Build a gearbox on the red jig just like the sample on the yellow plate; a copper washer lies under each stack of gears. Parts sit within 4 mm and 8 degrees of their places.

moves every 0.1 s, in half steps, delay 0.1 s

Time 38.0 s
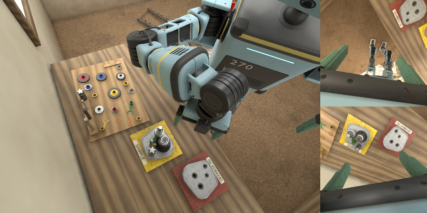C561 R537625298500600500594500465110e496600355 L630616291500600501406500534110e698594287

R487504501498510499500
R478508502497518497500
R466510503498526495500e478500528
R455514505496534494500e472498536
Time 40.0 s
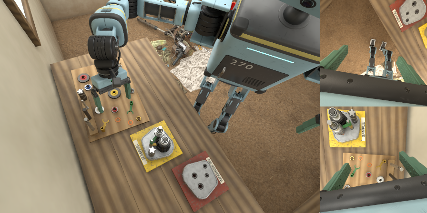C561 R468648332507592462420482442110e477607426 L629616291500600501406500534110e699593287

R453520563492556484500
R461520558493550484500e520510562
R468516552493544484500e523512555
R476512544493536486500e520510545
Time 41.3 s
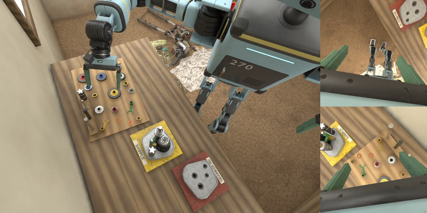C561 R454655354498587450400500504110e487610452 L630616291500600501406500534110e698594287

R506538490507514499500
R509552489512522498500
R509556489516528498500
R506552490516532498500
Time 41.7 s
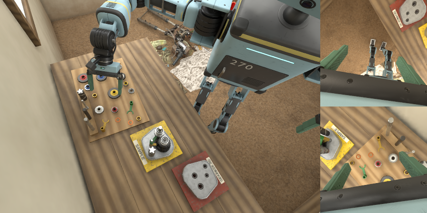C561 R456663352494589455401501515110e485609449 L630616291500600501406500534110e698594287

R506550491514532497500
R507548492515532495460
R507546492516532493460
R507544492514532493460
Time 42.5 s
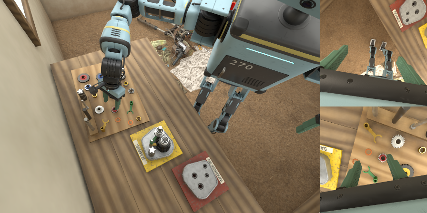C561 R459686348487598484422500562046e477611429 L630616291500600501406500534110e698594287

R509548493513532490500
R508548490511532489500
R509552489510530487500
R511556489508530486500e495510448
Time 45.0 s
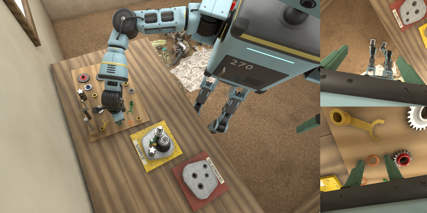C561 R463715344500600500454500589046e476619408 L630616291500600501406500534110e698594287

hold
hold
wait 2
R500500500500500500460
R502500501500500500460
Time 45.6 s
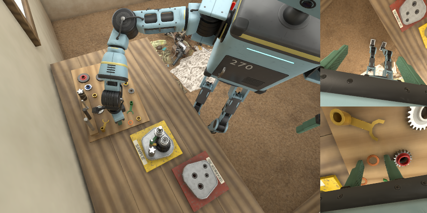C561 R463715344500600500454500589046e476619408 L630616291500600501406500534110e698594287

R502500501500500500460
R500500500500500500471
hold
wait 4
R502486496
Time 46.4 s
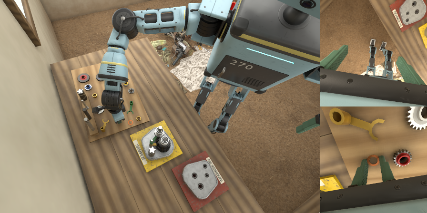C561 R463715344500600500454500589027e476619408 L630616291500600501406500534110e698594287

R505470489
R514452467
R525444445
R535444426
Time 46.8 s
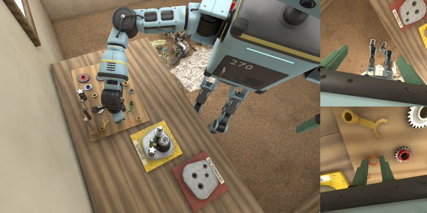C561 R464708340500600499454500589027e476618407 L629616291500600501406500534110e698594287

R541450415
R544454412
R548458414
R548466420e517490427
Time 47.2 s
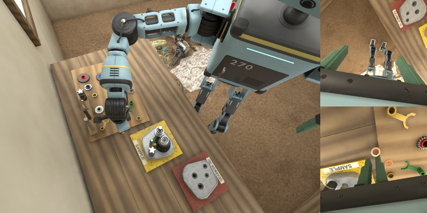C561 R474696320500600500454500589000e478616391 L629616291501600501406500534110e698594287

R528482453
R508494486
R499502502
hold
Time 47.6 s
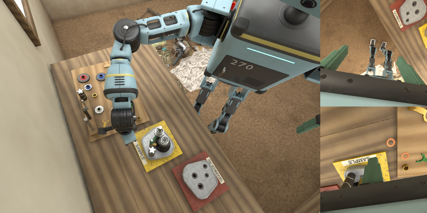C561 R479692312500600500454500589000e479615385 L630616291500600501406500534110e699594287

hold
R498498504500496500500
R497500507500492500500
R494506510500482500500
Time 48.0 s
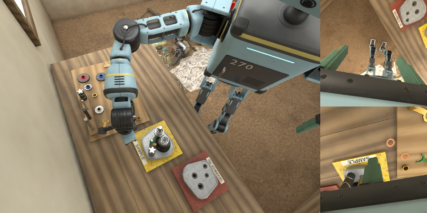C561 R479692312500600500453500588000e479615386 L630616291500600501406500534110e699593287

R493514512500472500500
R493516512500466500500
R493516512500464500500
R493516512500464500500
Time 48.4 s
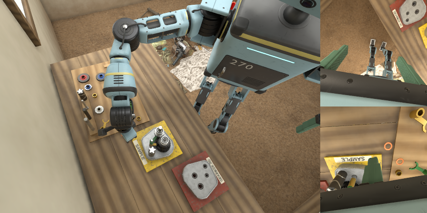C561 R478694314500600500437500578000e479616387 L629616291500600501406500534110e699593287

R495516511500464500540
R496514509500464500540
R496514509500464500538
R494514509500466500500
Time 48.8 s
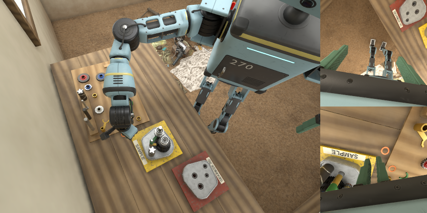C561 R477698317500600500418500557020e478617389 L629616291500600501406500534110e699593287

R494512509500466500500
R494512509500464500500
R496514509500464500500
R496514509500464500500
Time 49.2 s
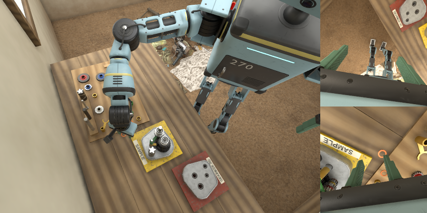C561 R476701319500600500405500533044e478618390 L630616291500600501406500534110e699593287

R494514509500464500500
R494512509500466500500e499496502
R496514509500464500500
R497514507500464500500
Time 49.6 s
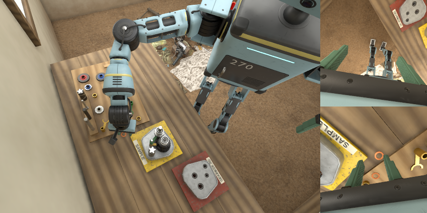C561 R475704321500600501400500506044e478619391 L629616291500600501406500534110e699593287

R495516511500466500500
R494516510498464499500
R494516509500466500500
R496516509500470500500
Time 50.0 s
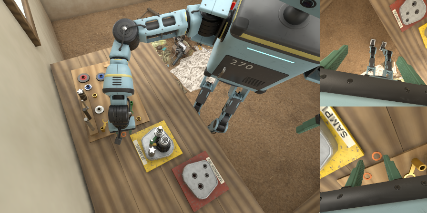C561 R474707323500600500402500478044e478620392 L630616291500600501406500534110e699593287

R496518509500476500500
R495518507500486500500
R498516506500494500500
R498512504
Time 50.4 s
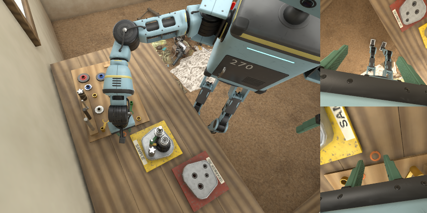C561 R473711325500600500408500461044e478621393 L630616291500600501406500534110e699593287

hold
hold
hold
R499504497
R494510498
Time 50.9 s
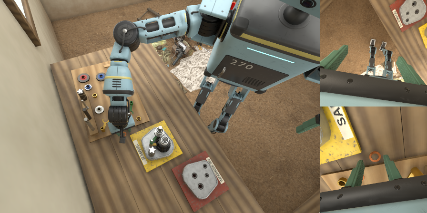C561 R472713325500600500408500460044e478622393 L630616291500600501406500534110e699593287

R494518498
R496520498
R500516500
R500510500
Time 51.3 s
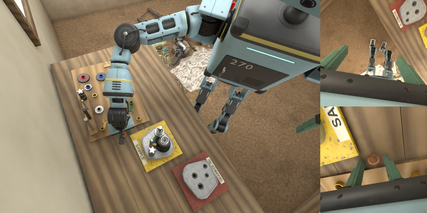C561 R471716325500600500408500460044e479623391 L629616291500600501406500534110e699593287

hold
hold
R500504500
hold
R500504500500500500460
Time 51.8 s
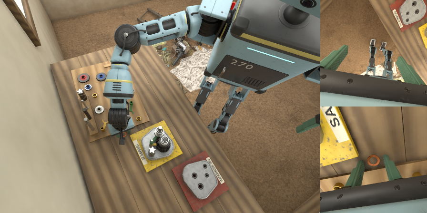C561 R471717325500600500408500460044e479624391 L630616291500600501406500534110e699593287

R500504500500500500460
R500504500500500500460
R500504500500500500470
hold
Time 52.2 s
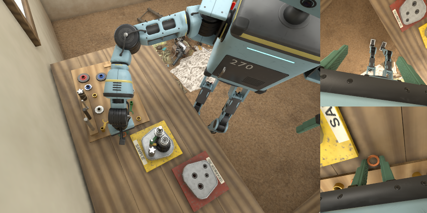C561 R472717325500600500408500460027e479624391 L630616291500600501406500534110e699593287

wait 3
R500490500
R502474496
R511458474500504500500
R525454450500510500500
R538460427500520500500e515488441
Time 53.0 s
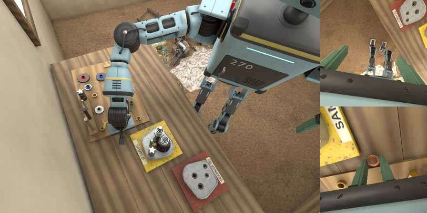C561 R472712322500600500408500461027e479622391 L629615291500600501406500534110e699593287

R546474413500528500500
R550482410500534500500
R551488417500536500500
R550488421500536500500
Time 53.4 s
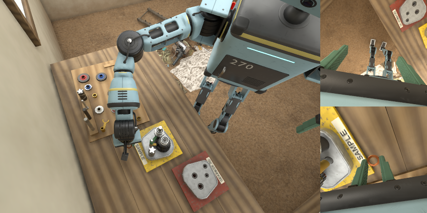C561 R483705302500600500401500484027e486622372 L630616291501600501406500534110e699593287

R551492428500534500500
R552494435500534500500
R555494438499536502500
R558492444499536502500
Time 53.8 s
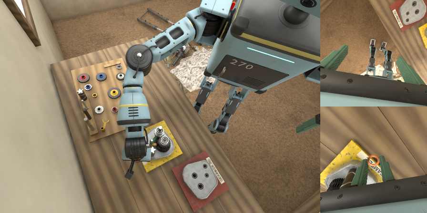C561 R493703289500600501400500507027e493623361 L630616291501600501406500534110e699593287

R561492447500534500500
R563492452500534500500
R567494458500536500500
R569494463498536499500
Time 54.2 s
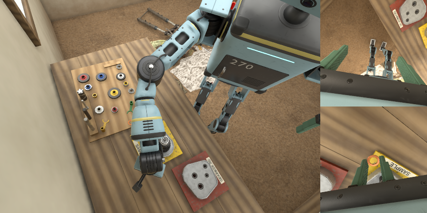C561 R507702277500600501406500534027e503624350 L630616291501600501406500534110e699593287

R571492469498534499500
R577492471500534500500
R579492476500536500500e541492467
R585494483500536500500
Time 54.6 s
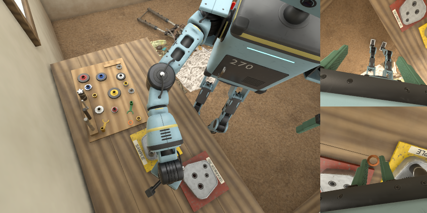C561 R525700268500600500421500561027e515623341 L629616291501600501406500534110e699593287

R590492487500534500500
R595492489500534500500
R601494491500534500500
R605498497500532500500
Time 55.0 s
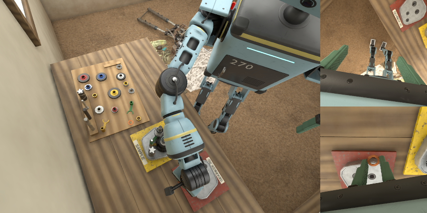C561 R542698266500600500437500578027e521623337 L629616291501600501406500534110e699593287

R603502501500526500500
R587508503501516498500
R570516503
R542518502
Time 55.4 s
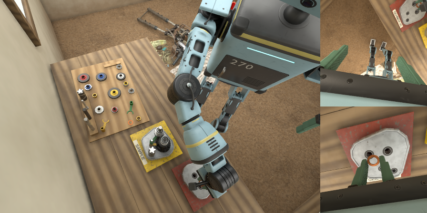C561 R566699266500600500454500589027e534624332 L630616291500600501406500534110e699593287

R519518501
R506512500500500500500
hold
hold
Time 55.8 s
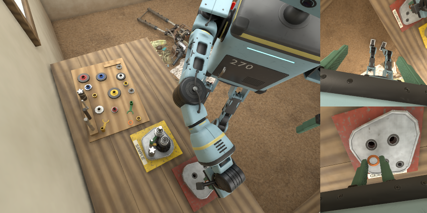C561 R570702266500600500454500589027e537626331 L629616291500600501406500534110e699593287

R491500496
R481504492
R474508489
R469512485
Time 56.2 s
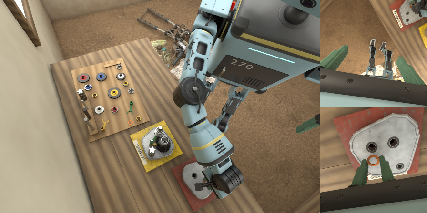C561 R568703265500600500454500589027e537626331 L630616291500600501406500534110e699593287

R477512488
R487512495
R496512498
R500512500
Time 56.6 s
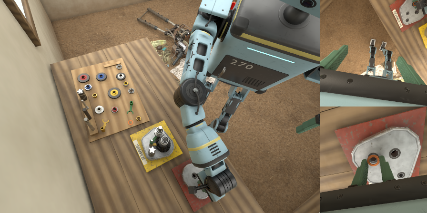C561 R563705263500600500454500589027e538628332 L630616291500600501406500534110e699593287

R500510500
R500508500
hold
hold
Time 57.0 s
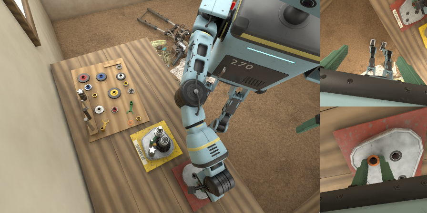C561 R563707263500600500454500589027e539629332 L630616291500600501406500534110e699593287

hold
R500502500
R500504500
R500504500
R500504500
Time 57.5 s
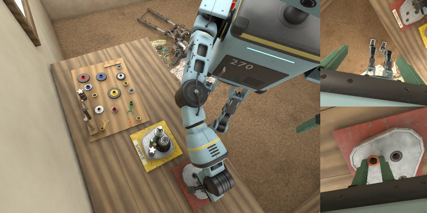C561 R563708263500600500454500589027e539629332 L630616291500600501406500534110e699593287

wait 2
R500502500
R502500501
hold
R500500500500500500510
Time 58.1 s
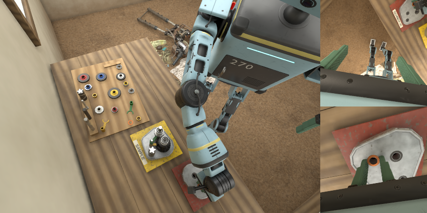C561 R564708263500600500454500589027e539629332 L629616291500600501406500534110e699593287

hold
hold
hold
R500496500
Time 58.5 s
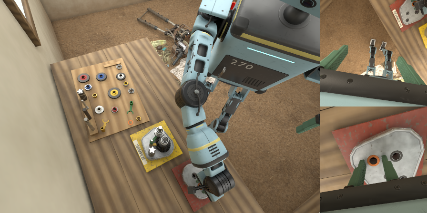C561 R563708263500600500454500589037e539629332 L630616291500600501406500534110e699593287

R500484500
R496470500
R478450502
R457436506
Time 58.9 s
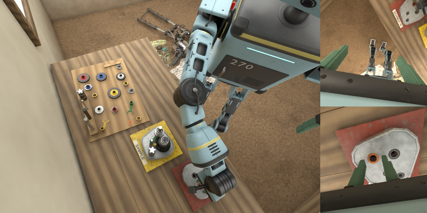C561 R563703263500600500454500589037e537627332 L630616291500600501406500534110e699593287

R431442511
R413458516
R403472521
R400482522
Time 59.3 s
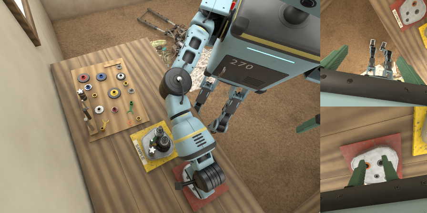C561 R547692266500600500454500589037e523620335 L629616291500600501406500534110e699593287

R400492528
R400496533500500500510
R402500538
R408502545e442490547
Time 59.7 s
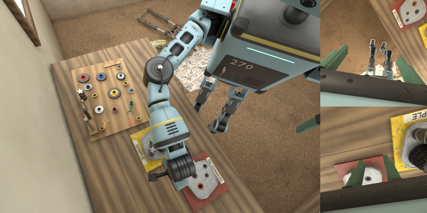C561 R524690272500600500454500589047e508618344 L630616291500600501406500534110e699593287

R411506554
R416508558
R422512570
R429514575
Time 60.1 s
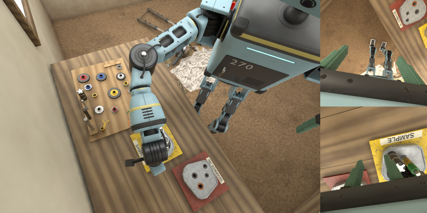C561 R505691285500600500454500589047e495616356 L630616291500600501406500534110e699593287

R437518580
R444520585
R450522590
R458522591
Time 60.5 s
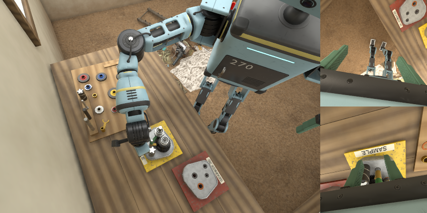C561 R490696306500600500454500589047e482617378 L629616291500600501406500534110e699593287

R461524594
R466526594e478494582
R470532594
R474534589
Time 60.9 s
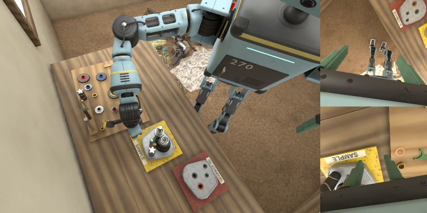C561 R483701324500600500454500589047e478616392 L629615291500600501406500534110e699593287

R480538576
R485536557
R493530534
R496522516
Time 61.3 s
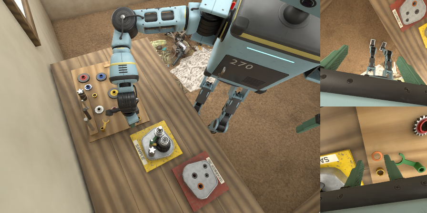C561 R480709339500600500453500589047e476617406 L629616291500600501406500534110e699593287

R498512504
hold
R500500500
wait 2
R502506501
R502512501
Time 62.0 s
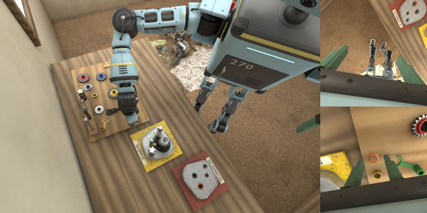C561 R479711340500600500454500589047e476618407 L630616291500600501406500534110e699593287

R502516501
R500516500
R500512500
R500508500
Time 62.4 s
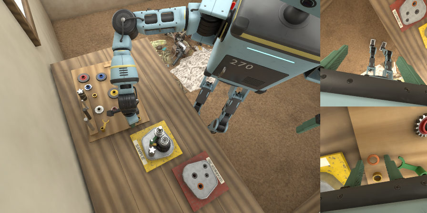C561 R480714340500600500454500589047e476619406 L630616291500600501406500534110e699593287

hold
hold
R500504500500500500460
R500504500500500500460
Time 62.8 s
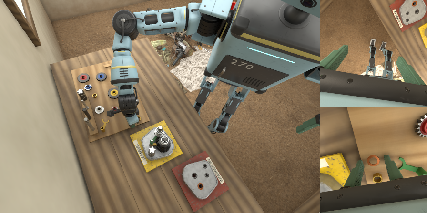C561 R480715340500600500454500589047e476619405 L630616291500600501406500534110e699593287

R500504500500500500460
R500504500500500500473
hold
hold
R500490496
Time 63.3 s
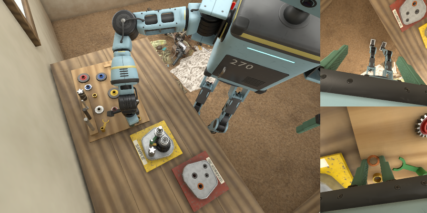C561 R480715340500600500454500589027e476619405 L630616291500600501406500534110e699593287

R502474486
R504464454
R508464423e505492439
R512472401
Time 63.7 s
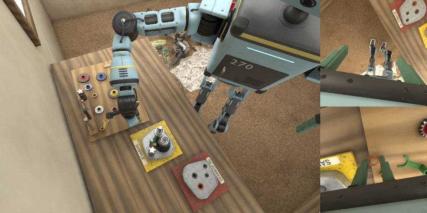C561 R480709333500600500454500589027e476619403 L629615291500600500406500534110e699593287

R515480394
R522486392
R524490393
R532492396
